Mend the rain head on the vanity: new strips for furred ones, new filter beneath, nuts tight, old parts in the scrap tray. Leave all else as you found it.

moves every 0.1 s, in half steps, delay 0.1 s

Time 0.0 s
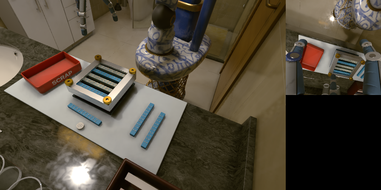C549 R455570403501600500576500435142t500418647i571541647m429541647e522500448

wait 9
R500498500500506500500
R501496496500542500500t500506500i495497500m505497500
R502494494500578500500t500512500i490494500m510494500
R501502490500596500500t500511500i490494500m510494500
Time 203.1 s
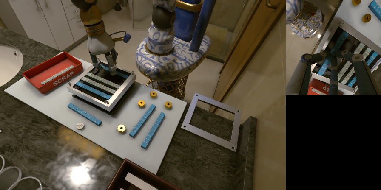C549 R471601370518598491456500410016t500480647i515507645m492507647e509504429

Rt500503499i500499500m501497499
R499502498t500501500i500500501m500500501
R499500498t500499500i501501500m499501500
R499498496t500498500i502501500m498501500
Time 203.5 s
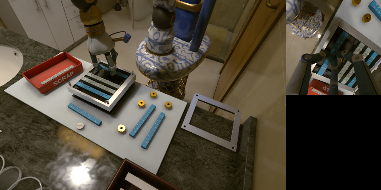C549 R471601370518598491456500410017t500479647i515507645m492508648e509504429

R499494496i503501500m497501500
R499490498t500498499i503502500m497501500
R498486499t500496499i504503501m492503500
R500484500t500497499m490504499
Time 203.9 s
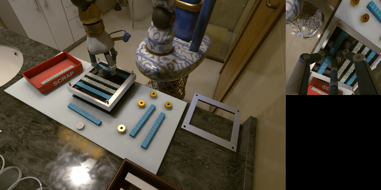C549 R471600369518598492456500410023t500476647i518509645m489509647e509504429

R500482500t500499500m492503499
R500482500t500502500i501501501m495501500
hold
Rt500502500
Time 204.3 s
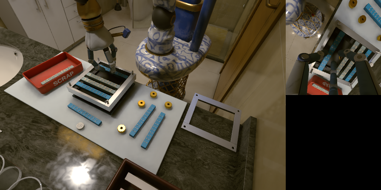C549 R470596369518598491456500410032t500475647i520511646m480512647e510503430

hold
hold
R491498474500504515500t500501500i499500500m502499500
R481496452502506528500t500504499i494497498m506496498
R481496446503506530500t500502500i498499500m502499500
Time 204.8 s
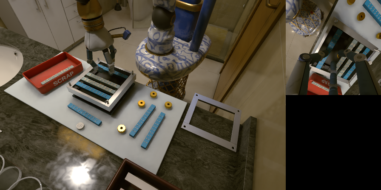C549 R469596366511599492454497411030t500477646i520511646m481511647e510503429

R482496455501504523500t500502499i497499499m503498498
R489498474500502515500t500500501i501501501m498501501
R497500491500502506500
Rm498501501
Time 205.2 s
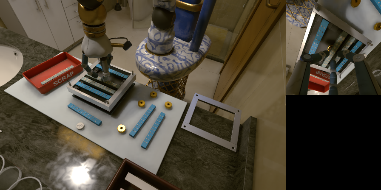C549 R465596359497600493453492412025t500479646i518510646m483510646e511504425

hold
hold
R501502502
R501508502
R502512501498500499500
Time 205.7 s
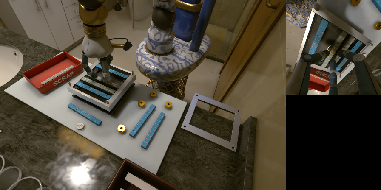C549 R466596359496600493453492412026t500479647i518511647m482510647e511504425

R500514500
R500514500
R500516500
R500516500
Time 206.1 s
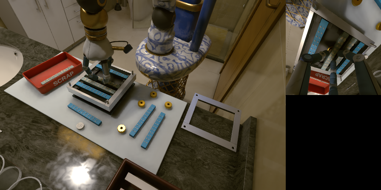C549 R466599359496600492453492412026t500479647i518511647m482510647e511505425

R500514500
R500510500
hold
hold
